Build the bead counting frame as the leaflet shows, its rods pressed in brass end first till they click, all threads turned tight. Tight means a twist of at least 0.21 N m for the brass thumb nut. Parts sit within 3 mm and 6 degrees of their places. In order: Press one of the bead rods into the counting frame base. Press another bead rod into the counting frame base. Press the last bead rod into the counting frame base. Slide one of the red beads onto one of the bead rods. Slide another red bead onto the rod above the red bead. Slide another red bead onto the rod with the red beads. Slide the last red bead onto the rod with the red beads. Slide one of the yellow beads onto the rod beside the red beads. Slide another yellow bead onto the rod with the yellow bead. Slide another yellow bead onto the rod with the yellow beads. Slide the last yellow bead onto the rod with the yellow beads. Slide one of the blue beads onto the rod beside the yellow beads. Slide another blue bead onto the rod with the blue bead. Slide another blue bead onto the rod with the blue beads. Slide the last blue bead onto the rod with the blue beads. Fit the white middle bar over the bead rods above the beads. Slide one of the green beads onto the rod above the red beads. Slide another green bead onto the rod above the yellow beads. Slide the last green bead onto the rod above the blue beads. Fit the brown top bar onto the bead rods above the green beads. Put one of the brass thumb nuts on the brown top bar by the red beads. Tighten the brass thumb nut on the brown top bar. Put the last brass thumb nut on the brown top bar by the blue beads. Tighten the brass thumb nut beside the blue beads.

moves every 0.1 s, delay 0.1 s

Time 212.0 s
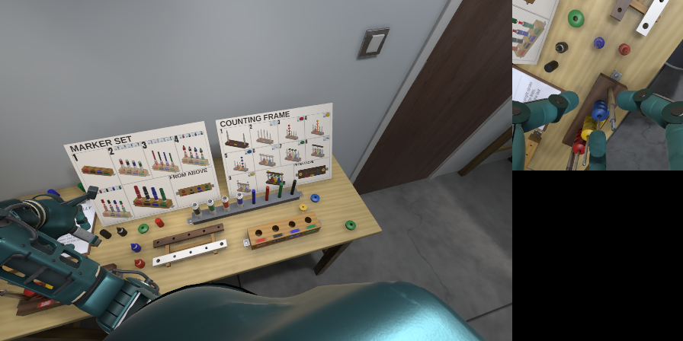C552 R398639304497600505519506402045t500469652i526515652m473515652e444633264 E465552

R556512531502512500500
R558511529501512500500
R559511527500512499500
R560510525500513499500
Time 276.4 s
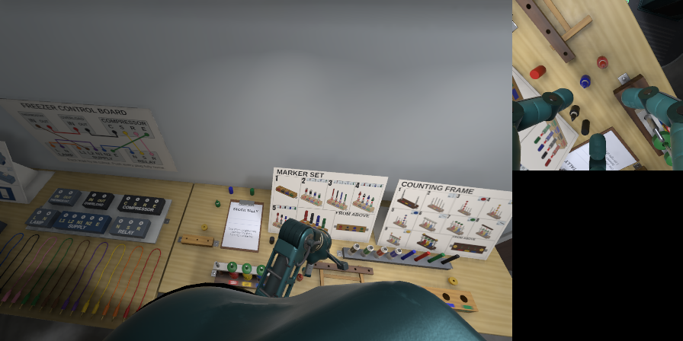C552 R544691304500600498406499467056t500464652i531518653m469518653e495652245 E465552

R546522506
R546522506501498499500
R546523506501497499500
R546523506501497499500
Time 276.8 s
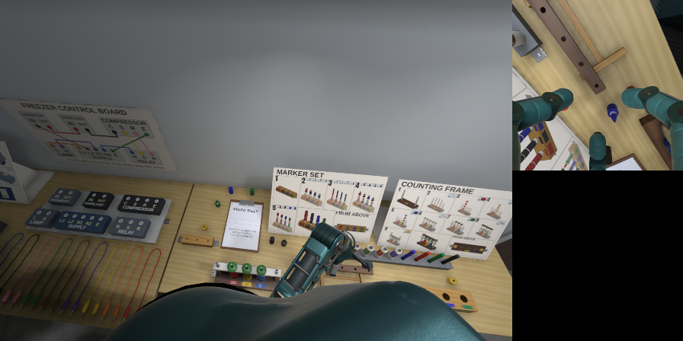C552 R562699306500600499407499464056t500464652i531518653m469518653e501651250 E465552

R544522505501497500500
R536523504
R525523503501498499500
R512519502
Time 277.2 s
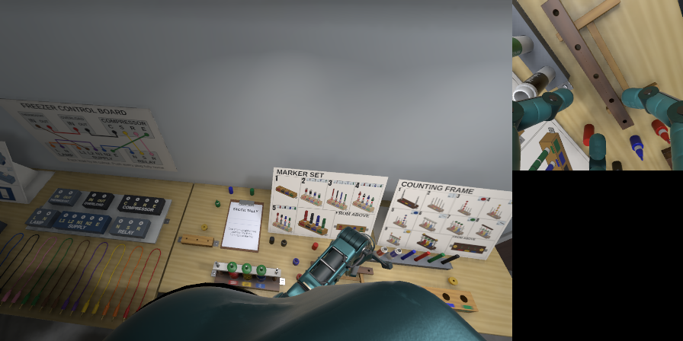C552 R579709307499600499408499461056t500464652i531518653m469518653e513647257 E465552

R503514501
hold
R499502500
R499501500
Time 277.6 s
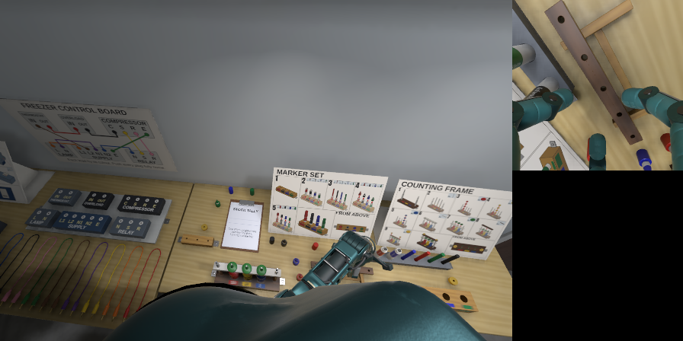C552 R582713308500600500409500460056t500464652i531518653m469518653e516646259 E465552

hold
hold
hold
R500508499
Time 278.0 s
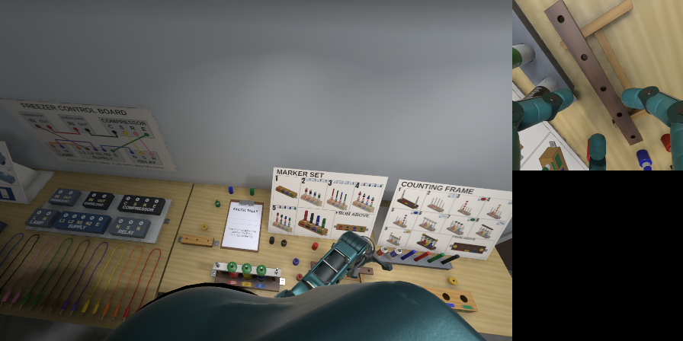C552 R581714308500600500409500460056t500464652i531518653m469518653e515647259 E465552

R500518499
R500526499
R500530500
R500526500
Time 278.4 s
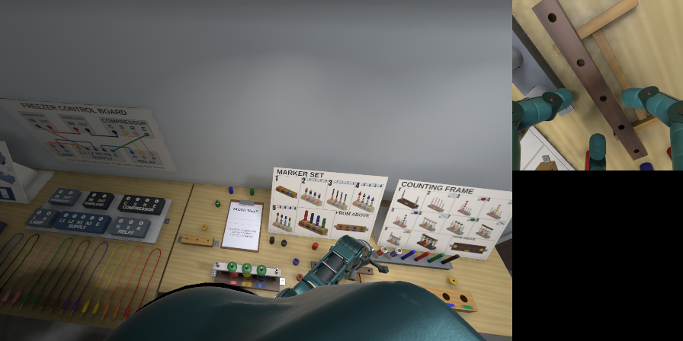C552 R581722307500600500408500460056t500464652i531518653m469518653e516646260 E465552

R500517500
R500508500
hold
hold
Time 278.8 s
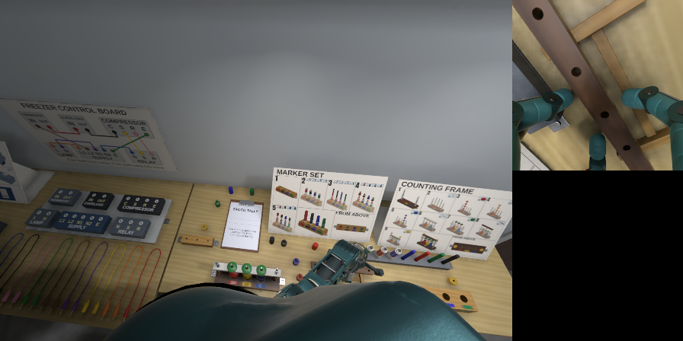C552 R581729307500600500408500460056t500464652i531518653m469518653e519645262 E465552

Rt500502500i497498500m503498500
Rt500508500i492496500m508496500
Rt500512500i489494500m511494500
Rt500512500i489494500m511494500
Rt500509500m507496500
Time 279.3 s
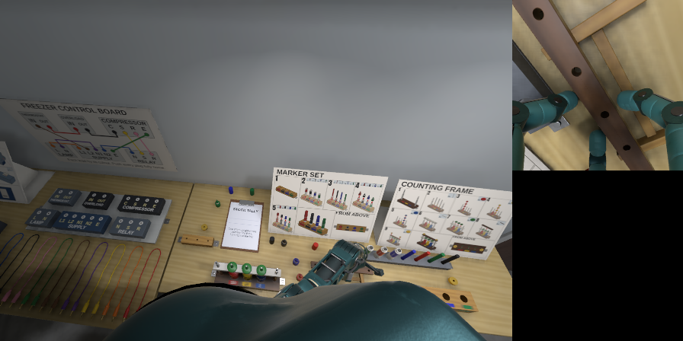C552 R581729307500600500408500460041t500471652i525515653m475514653e519645261 E465552

Rt500502499i495497498m504497498
Rt500503497i492495495m506497496
Rt500502498
Rt500506498i490494496m508495497
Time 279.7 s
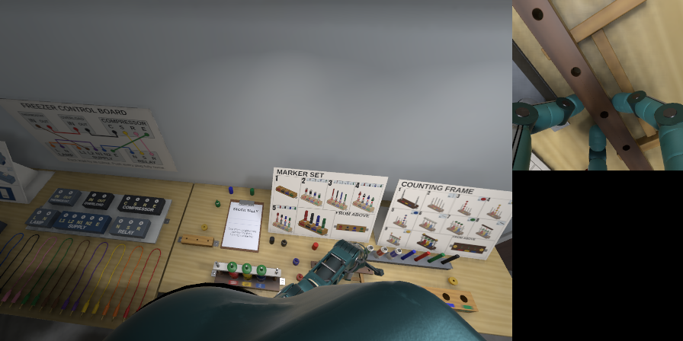C552 R581729307500600500408500460031t500476652i522513653m480511652e519645261 E465552

Rt500506499
hold
hold
hold
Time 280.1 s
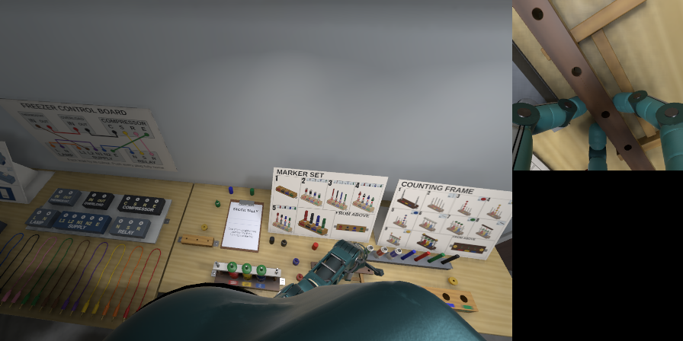C552 R581729307500600500408500460027t500480651i523513653m484509651e519645261 E465552

R500491500
R500481500
R499469500
R499460500
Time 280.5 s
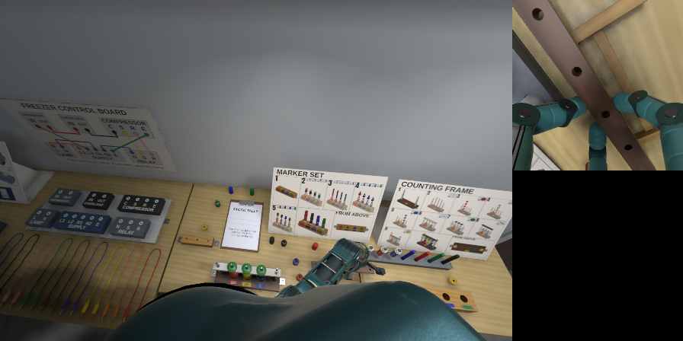C552 R581723307500600500408500460027t500480651i523513653m484509651e516646259 E465552

R494460500
R487467502
R472475504499501500500
R459479505
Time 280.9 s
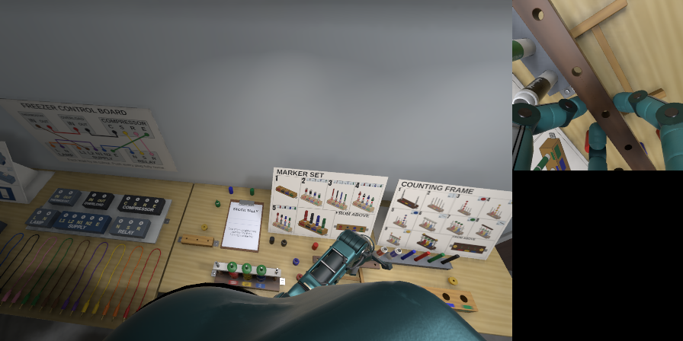C552 R578709308500600500409501460027t500480651i523513653m484509651e513648257 E465552

R451480505499501500500
R449480506499501500500
R449481505
R449481505499501501500
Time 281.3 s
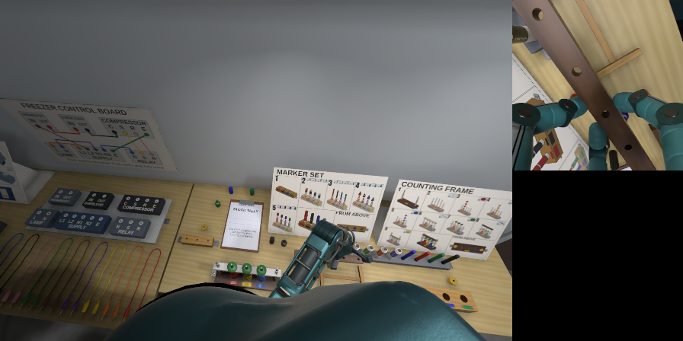C552 R557698310502600499408501461027t500480651i523513653m484509651e500651251 E465552

R449481504
R450481504
R449481502
R448482500
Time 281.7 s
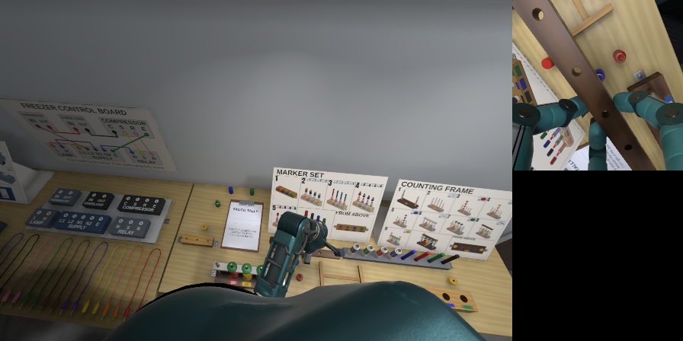C552 R537691312502600499408501462027t500480651i523513653m484509651e495652247 E465552

R448484497
R448487494500499501500
R448491490
R449495486500499502500
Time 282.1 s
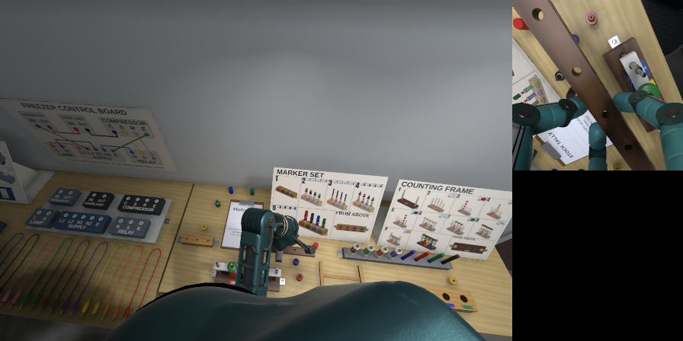C552 R515684310502600499408501461027t500480651i523513653m484509651e492652244 E465552

R454499485
R462502487500499501500
R475506491
R487509495500500501500
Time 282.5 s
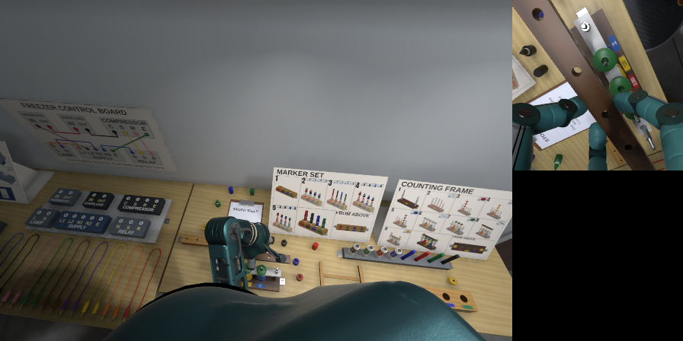C552 R495682305501600500408501460027t500480651i523513653m484509651e492652239 E465552

R495507499
hold
hold
hold
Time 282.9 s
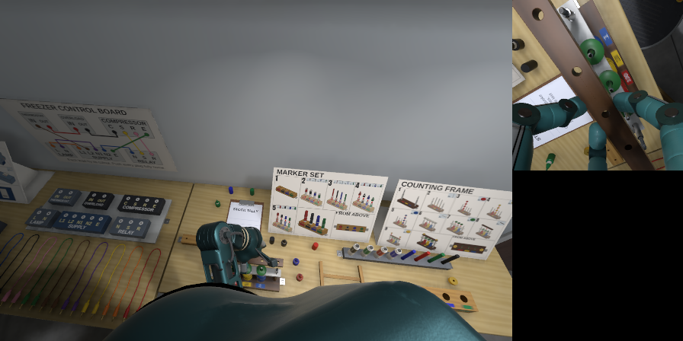C552 R492685303500600500408500460027t500480651i523513653m484509651e492652237 E465552

R500503496499500500500
R500507493498500500500
R499510493
R499511496499500500500
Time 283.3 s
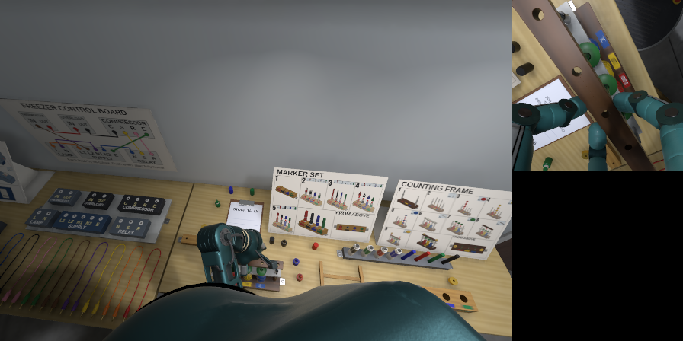C552 R492688301500600498408499460027t500480651i523513653m484509651e493652236 E465552

R500511498
R500510500
R500509500
R500509500
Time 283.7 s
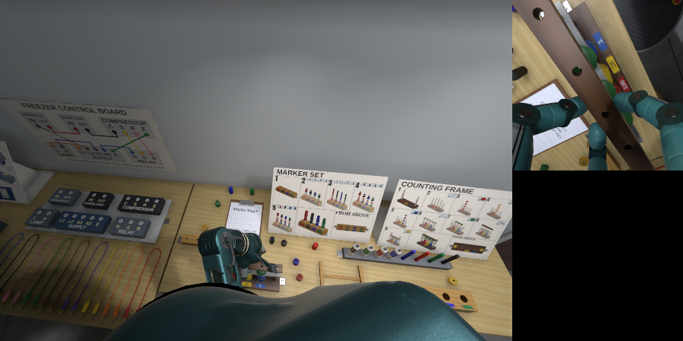C552 R492692301500600497408499460027t500480651i523513653m484509651e493652234 E465552

R500508500
R500507500
hold
R500501500
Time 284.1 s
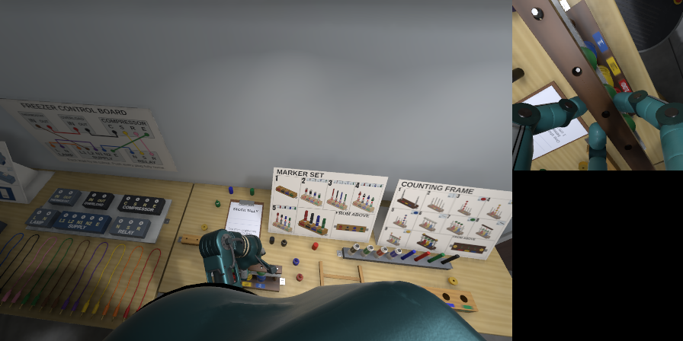C552 R492695301500600497408499460027t500480651i523513653m484509651e493652234 E465552

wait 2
Rt500502499
Rt500499500i493496497m500500499
Rt500492501i500500499m493504501
Rt500488501i505503499m488507501
Rt500488501i506503499m488507501
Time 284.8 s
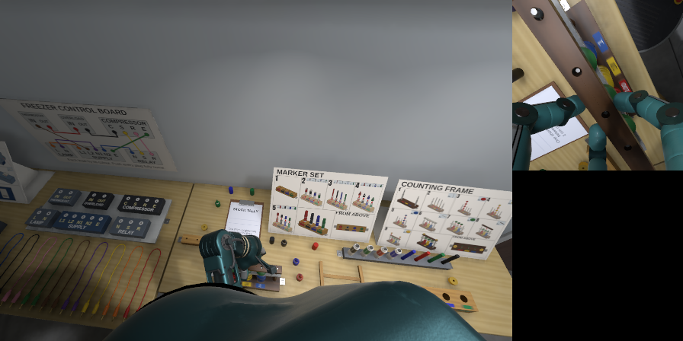C552 R492695301500600498408499460037t500473652i524514653m478513652e493652233 E465552

Ri506503500
Rt500498500i503502500m497502500
Ri501500500
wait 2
R500492500
